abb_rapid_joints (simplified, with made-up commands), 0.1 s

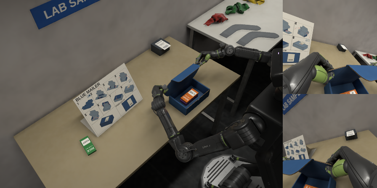R joints 56 52 -57 90 96 -31 42, 598 -152 1035, 5 87 -50, 100 -6 0, 0, tips 15 37 124, 21 51 126, 4 52 124, -12 51 122, -28 49 110. L joints 38 37 -21 88 79 -55 37, 598 167 1035, 4 -86 -51, -100 -5 1, 0, tips 15 -37 124, 21 -51 126, 4 -52 125, -12 -52 122, -27 -49 109. Torso joints 456. Base. Camera -119 913 2186, 52 -40 -76, -67 -74 -7
T_ROB_R: MoveAbsJ [55.7,51.5,-56.8,89.5,96.1,-31.3,41.8], v10, fine, tool0;
T_ROB_R: g_MoveTo 0.0;
T_ROB_R: Set_thumb [15.4,37.2,124.0];
T_ROB_R: Set_index [21.0,50.5,125.5];
T_ROB_R: Set_middle [3.9,52.1,124.3];
T_ROB_R: Set_ring [-12.5,51.4,122.3];
T_ROB_R: Set_little [-27.7,48.9,109.5];
T_ROB_L: MoveAbsJ [38.5,36.9,-21.3,87.9,79.1,-54.9,37.4], v10, fine, tool0;
T_ROB_L: g_MoveTo 0.0;
T_ROB_L: Set_thumb [14.9,-37.0,124.0];
T_ROB_L: Set_index [21.2,-50.5,125.5];
T_ROB_L: Set_middle [3.8,-51.6,124.8];
T_ROB_L: Set_ring [-12.4,-51.7,122.0];
T_ROB_L: Set_little [-27.4,-48.8,109.4];
Set_torso [455.9];
Set_base [0.0,0.0,0.0];

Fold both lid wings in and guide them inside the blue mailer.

T_ROB_R: MoveAbsJ [56.5,52.8,-58.5,91.7,91.3,-29.9,48.4], v100, fine, tool0;
T_ROB_R: g_MoveTo 0.1;
T_ROB_R: Set_thumb [16.3,47.7,120.2];
T_ROB_R: Set_index [20.2,43.0,122.6];
T_ROB_R: Set_middle [4.0,51.6,123.8];
T_ROB_R: Set_ring [-12.7,49.4,121.5];
T_ROB_R: Set_little [-27.7,48.8,109.5];
T_ROB_L: MoveAbsJ [37.5,37.4,-21.2,89.6,77.2,-53.9,40.1], v80, fine, tool0;
T_ROB_L: Set_thumb [15.9,-48.0,120.5];
T_ROB_L: Set_index [20.1,-45.1,122.8];
T_ROB_L: Set_middle [4.0,-48.9,123.6];
T_ROB_L: Set_ring [-12.7,-49.8,121.5];
T_ROB_L: Set_little [-27.5,-48.7,109.4];
Set_base [-0.1,0.0,0.0];
